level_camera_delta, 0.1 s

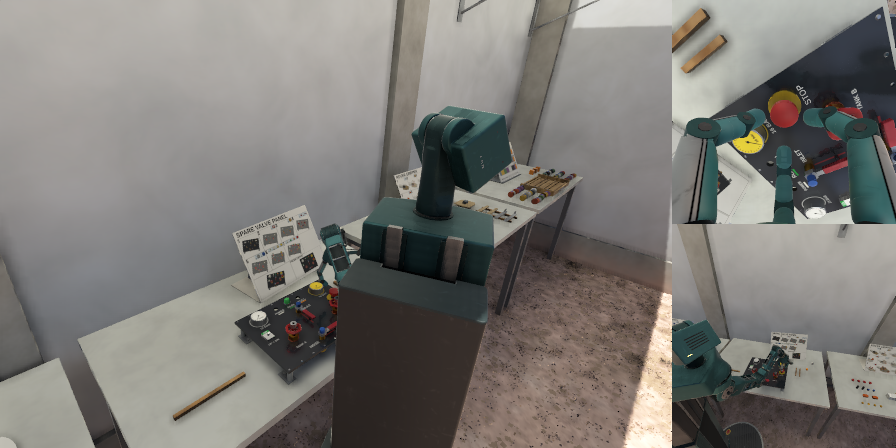R 25 761 1136, 0 100 0, -28 0 -96, 49, tips 0 -32 152, 29 16 152, -29 16 153. Base. Camera 899, 2 42 91, 100 -4 0

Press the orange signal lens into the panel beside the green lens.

R500492500500500500501t500500500i500500500m500500500 B500500500
